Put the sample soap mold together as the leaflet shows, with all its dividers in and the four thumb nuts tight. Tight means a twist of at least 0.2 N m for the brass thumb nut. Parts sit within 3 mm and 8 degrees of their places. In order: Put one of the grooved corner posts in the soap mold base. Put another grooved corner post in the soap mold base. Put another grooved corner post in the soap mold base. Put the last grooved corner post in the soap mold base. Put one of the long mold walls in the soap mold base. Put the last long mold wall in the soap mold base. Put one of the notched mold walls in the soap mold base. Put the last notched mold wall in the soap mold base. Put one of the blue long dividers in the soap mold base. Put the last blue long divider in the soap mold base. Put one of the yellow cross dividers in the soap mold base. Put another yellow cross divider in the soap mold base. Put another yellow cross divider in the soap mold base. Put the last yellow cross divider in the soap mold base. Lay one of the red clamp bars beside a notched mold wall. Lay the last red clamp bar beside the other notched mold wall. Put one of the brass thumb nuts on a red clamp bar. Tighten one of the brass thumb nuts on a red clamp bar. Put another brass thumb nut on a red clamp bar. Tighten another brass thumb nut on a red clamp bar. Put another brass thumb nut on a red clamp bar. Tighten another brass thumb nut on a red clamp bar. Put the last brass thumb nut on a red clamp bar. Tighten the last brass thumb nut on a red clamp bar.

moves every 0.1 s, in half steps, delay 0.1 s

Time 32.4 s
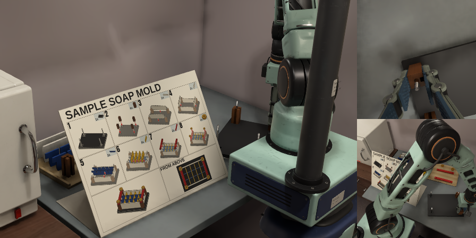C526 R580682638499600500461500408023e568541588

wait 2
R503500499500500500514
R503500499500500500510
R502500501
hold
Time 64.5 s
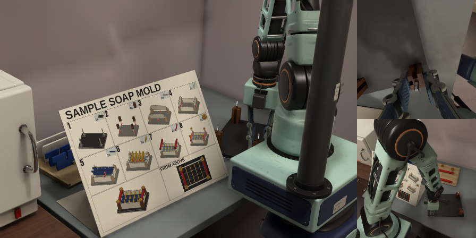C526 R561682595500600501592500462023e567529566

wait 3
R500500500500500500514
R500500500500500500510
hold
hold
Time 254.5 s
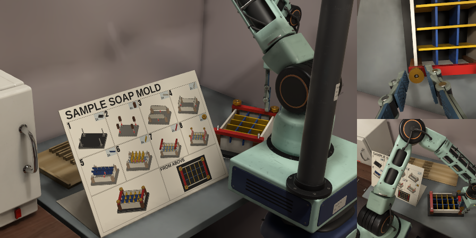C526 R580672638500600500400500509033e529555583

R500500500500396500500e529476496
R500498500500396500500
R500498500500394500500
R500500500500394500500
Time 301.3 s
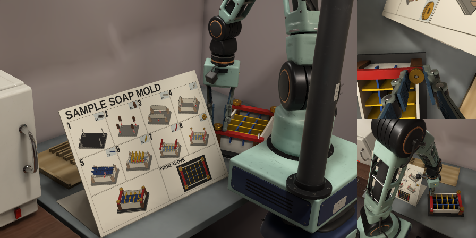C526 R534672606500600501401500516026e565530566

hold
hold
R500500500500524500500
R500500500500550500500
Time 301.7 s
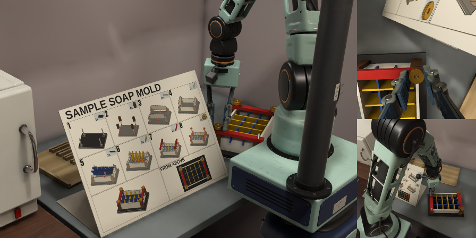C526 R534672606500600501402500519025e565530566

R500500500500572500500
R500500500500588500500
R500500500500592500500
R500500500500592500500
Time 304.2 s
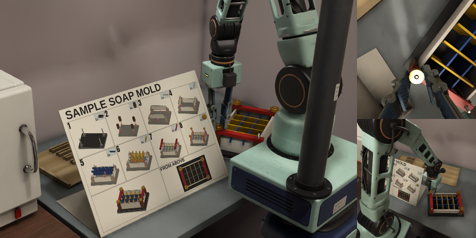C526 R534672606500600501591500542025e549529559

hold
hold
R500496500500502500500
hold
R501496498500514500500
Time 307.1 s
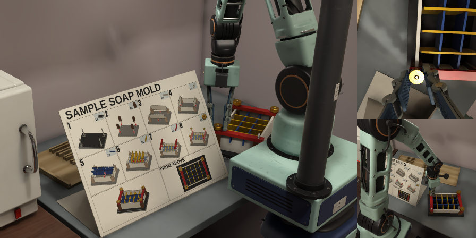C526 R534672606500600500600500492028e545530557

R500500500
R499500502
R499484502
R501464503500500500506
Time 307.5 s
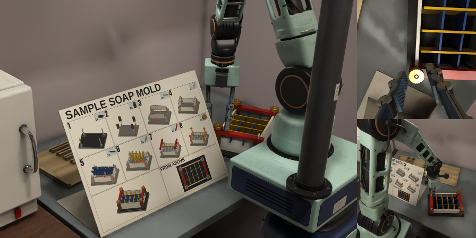C526 R534672606500600500600500492036e546530557

R498440508500494500500
R492424521500484500500
R479436550500460500500
R463462578498436499500
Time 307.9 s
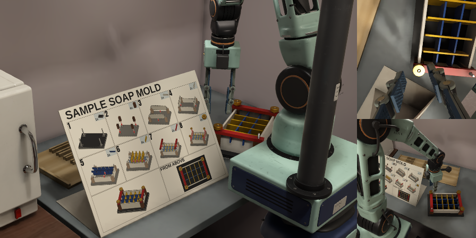C526 R533658610500600501600500502042e551526550

R445486594499422497500
R426498596500412500500
R406502573500408500500
R389502543500406500500
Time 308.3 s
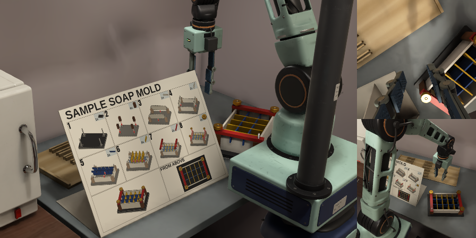C526 R519655629501600500581500559042e546532561

R381500504502408501500
R384500470501408503500
R389500446501408503500
R395500431501410503500
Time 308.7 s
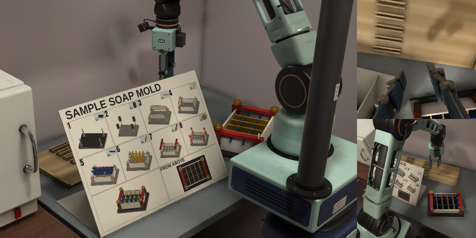C526 R493655627501600500522500598042e538538568

R402500421501408503500
R409502415500410500500
R414514411500410500500
R417532408499408502500
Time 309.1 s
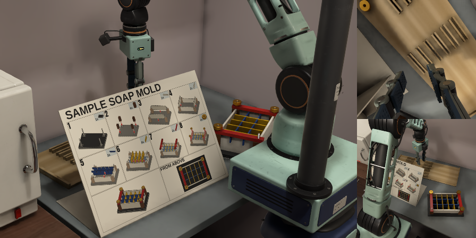C526 R472655609501600501453500588042e532539565

R421556405497408501500
R422578404497410501500
R425590405499414502500
R432588409499416502500
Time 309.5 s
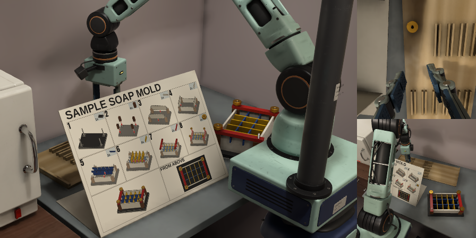C526 R455669588501600500407501538042e523546565

R449568430499436502500
R468544456501460503500e467528491
R484520477501480503500e484512492
R495506491499494502500e496502498
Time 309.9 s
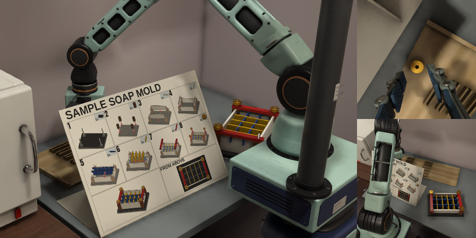C526 R445682574501600501400501495042e512556564

hold
hold
hold
hold
R501500503
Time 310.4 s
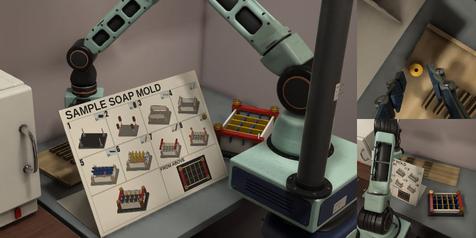C526 R445682574500600500400500494042e511556564

R501502503
R499502502
hold
hold
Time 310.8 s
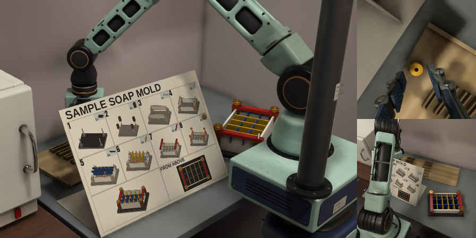C526 R445683574500600500400500495042e511556564

R501514498
R502526496
R501530498
R500528500
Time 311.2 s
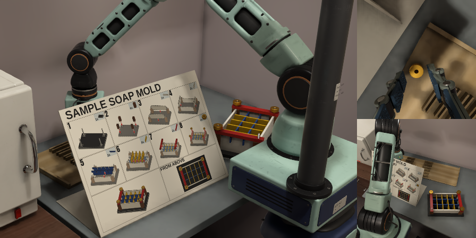C526 R445686574500600500400500495042e510558564

R500516500
hold
R500500500
R500500500500500500473
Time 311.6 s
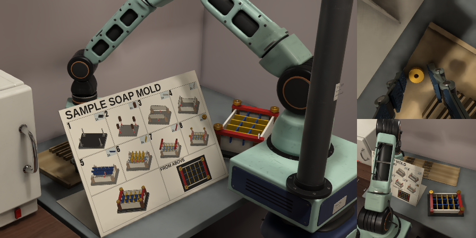C526 R445689574500600500400500495042e508560565

hold
hold
hold
hold
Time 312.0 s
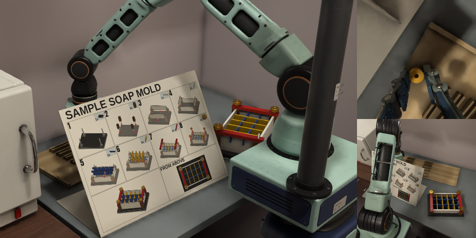C526 R445689574500600500400500495026e508560565

hold
hold
hold
R500484500
R501462503
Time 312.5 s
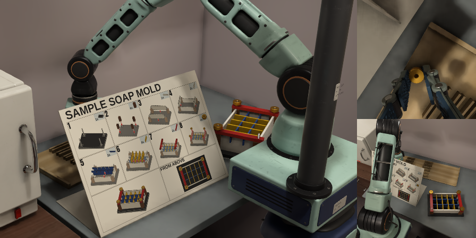C526 R445689574500600500400500495025e508560565

R504434511
R510416525
R524408553
R540418580498502499500
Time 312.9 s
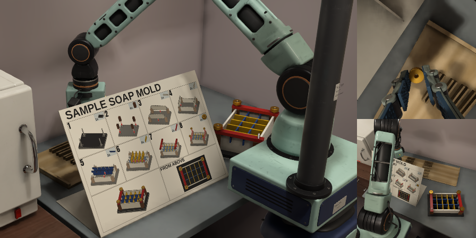C526 R446676577500600501400500495025e514553564

R552444597
R560472603501502498500
R568490605501502498500
R572496600500502500500
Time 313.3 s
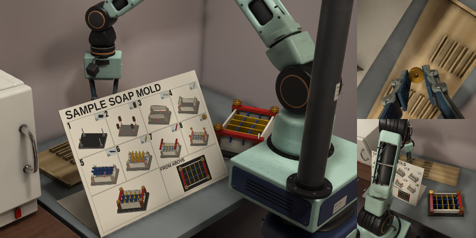C526 R456663597500600500400500496025e526547571

R580500593500502500500
R586500585503504499500
R595500575
R605498564
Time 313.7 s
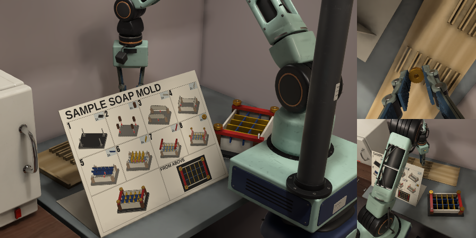C526 R474663617500600500400500498025e536546578

R613498546500502500500
R617500528
R620500508
R620498490499502497500
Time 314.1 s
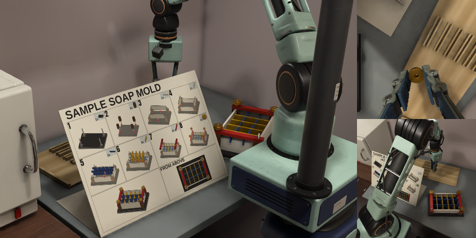C526 R498663629500600501400500499025e550541580

R617498471499504497500
R613498458
R609498447
R605500437498502499500
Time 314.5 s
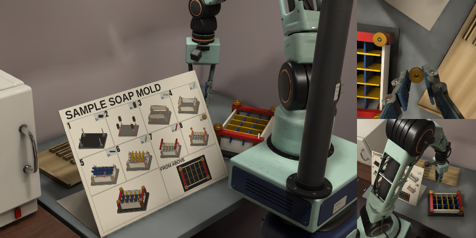C526 R524663623500600501400500501025e563533572

R599500430
R596498423498502499500
R590498421
R580500425499502497500
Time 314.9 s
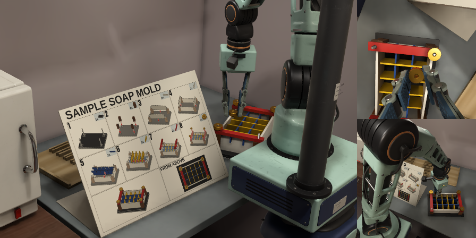C526 R547663608500600501400500502025e572525557

R558504441499502497500
R537508460
R517516482
R504520495
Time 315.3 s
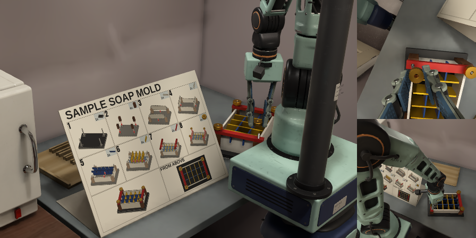C526 R561664595500600501400500503025e574522546

R500514500
hold
hold
hold
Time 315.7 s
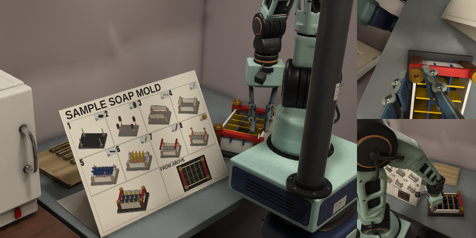C526 R561667594501600501400501503025e574523549

hold
R502504501
R502508501499500502500
R502510501
R500510500
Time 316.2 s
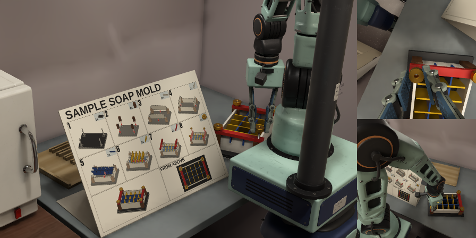C526 R562668595500600500400500503025e574523550

R498510499
R500510500
R500510500
R500508500
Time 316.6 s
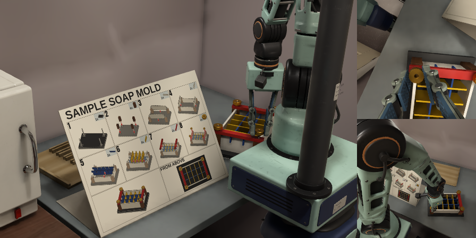C526 R562670595500600500400500503025e575524553

hold
R500502500
hold
hold
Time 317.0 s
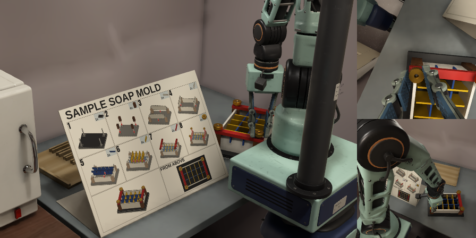C526 R562671595500600500400500503025e575524554

hold
hold
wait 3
R500498500500506500504
R500498500500528500500
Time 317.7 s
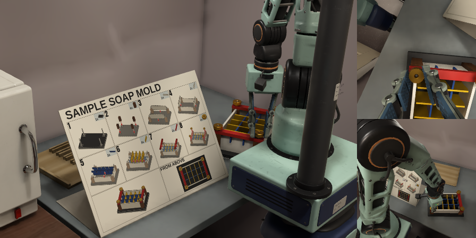C526 R562671595500600500400500504025e575524554

R500498500500554500500
R502498501500580500500
R502498501500600500500
R502498501501606498500
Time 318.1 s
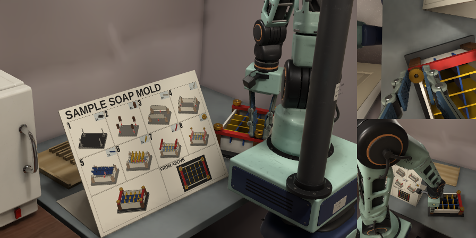C526 R562671595500600500413500550025e573524554

R501498498501608498500
R501498498500608500500
R501498498500608500500
R501498498500608500500
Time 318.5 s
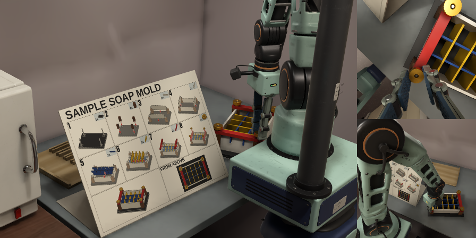C526 R562671594500600500478500598025e570524553

R501498498500608500500
R501498498501608498500
R501498498501608498500
R501498498500606500500
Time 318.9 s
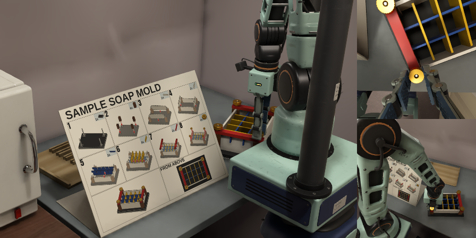C526 R562671594500600500557499582025e566524553

R501498498500608500500
R499498497500608500500
R499498497500608500500
R498498499500606500500
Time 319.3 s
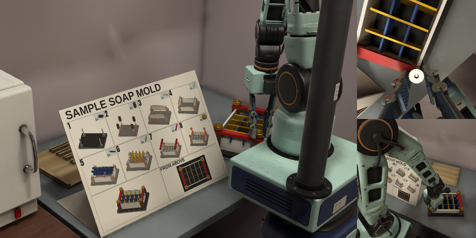C526 R562671594500600500599500514025e563524552

R498498499500608500500
R498498499500608500500
R498498499500608500500
R498498499500608500500
